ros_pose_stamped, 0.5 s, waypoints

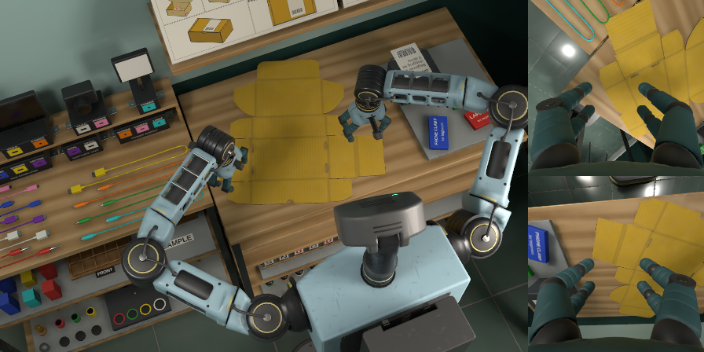R 474 -180 988, 9 -2 -100, 10 99 -1, 60, tips 19 -37 131, 19 39 131, -19 39 131, -19 -40 131. L 504 173 971, 18 -11 -98, 66 -72 20, 61, tips 19 37 131, 19 -40 132, -19 -40 132, -19 40 132. Base. Camera -340 291 2504, 46 -11 -88, -37 -93 -8
right_pose: {position: {x: 0.4745, y: -0.1801, z: 0.9880}, orientation: {x: 0.051, y: 0.998, z: -0.008, w: 0.046}}
right_gripper: {position: 0.0598}
right_thumb: {thumb_x: 0.0186, thumb_y: -0.0366, thumb_z: 0.1312}
right_index: {index_x: 0.0186, index_y: 0.0394, index_z: 0.1314}
right_middle: {middle_x: -0.0186, middle_y: 0.0394, middle_z: 0.1314}
right_ring: {ring_x: -0.0186, ring_y: -0.0396, ring_z: 0.1314}
left_pose: {position: {x: 0.5036, y: 0.1732, z: 0.9705}, orientation: {x: 0.926, y: 0.362, z: 0.064, w: 0.084}}
left_gripper: {position: 0.0608}
left_thumb: {thumb_x: 0.0186, thumb_y: 0.0374, thumb_z: 0.1315}
left_index: {index_x: 0.0186, index_y: -0.0396, index_z: 0.1316}
left_middle: {middle_x: -0.0186, middle_y: -0.0396, middle_z: 0.1316}
left_ring: {ring_x: -0.0186, ring_y: 0.0397, ring_z: 0.1315}
base: {forward: 0.0000, left: 0.0000, turn_left: 0.000}

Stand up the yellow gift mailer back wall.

right_pose: {position: {x: 0.5067, y: -0.2011, z: 0.9538}, orientation: {x: 0.099, y: 0.991, z: -0.016, w: 0.089}}
right_gripper: {position: 0.0412}
right_thumb: {thumb_x: 0.0186, thumb_y: -0.0304, thumb_z: 0.1301}
right_index: {index_x: 0.0186, index_y: 0.0308, index_z: 0.1303}
right_middle: {middle_x: -0.0186, middle_y: 0.0308, middle_z: 0.1303}
right_ring: {ring_x: -0.0186, ring_y: -0.0315, ring_z: 0.1303}
left_pose: {position: {x: 0.5932, y: 0.1694, z: 0.9400}, orientation: {x: 0.748, y: 0.638, z: 0.060, w: 0.172}}
left_gripper: {position: 0.0376}
left_thumb: {thumb_x: 0.0186, thumb_y: 0.0343, thumb_z: 0.1310}
left_index: {index_x: 0.0186, index_y: -0.0342, index_z: 0.1308}
left_middle: {middle_x: -0.0186, middle_y: -0.0342, middle_z: 0.1307}
left_ring: {ring_x: -0.0186, ring_y: 0.0342, ring_z: 0.1307}
